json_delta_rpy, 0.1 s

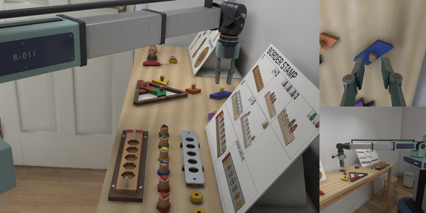R 957 -72 69, 0 0 -100, 64 -77 0, 28. Base. Camera -107 -670 502, 70 58 -42, 65 -75 5

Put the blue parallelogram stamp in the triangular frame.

{"arm": {"position": {"x": 0.1, "y": 0.0, "z": -4.4}}}
